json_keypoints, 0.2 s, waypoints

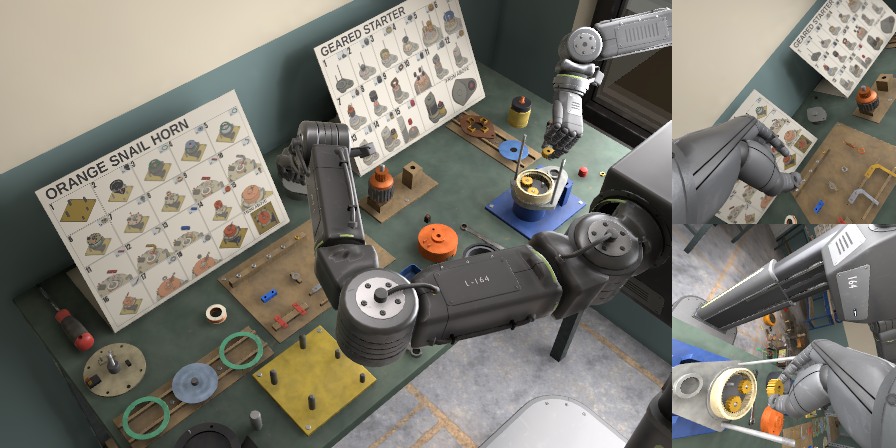R 369 -153 177, 21 37 -91, -86 50 0, 9, tips 12 23 104, 13 52 106, 6 37 53, -8 34 48, -18 34 43. L 533 323 272, 0 0 -100, -97 26 0, 14, tips 13 -21 104, 13 -58 106, 5 -37 62, -8 -34 55, -18 -33 49. Base. Camera -176 865 1164, 51 -43 -74, -66 -75 -1
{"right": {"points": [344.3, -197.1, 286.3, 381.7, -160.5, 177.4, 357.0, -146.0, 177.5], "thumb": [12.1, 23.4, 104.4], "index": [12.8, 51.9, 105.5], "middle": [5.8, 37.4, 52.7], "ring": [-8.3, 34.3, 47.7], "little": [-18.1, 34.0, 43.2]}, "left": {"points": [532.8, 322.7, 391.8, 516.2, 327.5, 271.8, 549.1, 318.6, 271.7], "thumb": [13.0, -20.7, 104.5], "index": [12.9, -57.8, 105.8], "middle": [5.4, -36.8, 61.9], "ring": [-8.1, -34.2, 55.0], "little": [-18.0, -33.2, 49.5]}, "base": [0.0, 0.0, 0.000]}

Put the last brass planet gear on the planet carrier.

{"right": {"points": [340.7, -201.5, 230.3, 373.0, -163.0, 120.9, 355.7, -153.0, 121.1], "thumb": [13.6, 39.0, 99.5], "index": [15.0, 37.2, 100.1], "middle": [5.8, 37.4, 52.6], "ring": [-8.3, 34.0, 48.2], "little": [-17.8, 34.1, 43.2]}, "left": {"points": [533.4, 323.0, 391.4, 516.7, 327.9, 271.4, 549.8, 318.9, 271.3], "thumb": [13.2, -20.8, 104.7], "index": [12.9, -57.5, 105.8], "middle": [5.4, -36.9, 62.1], "ring": [-8.2, -34.2, 54.6], "little": [-17.7, -33.3, 48.8]}, "base": [0.0, 0.1, 0.000]}
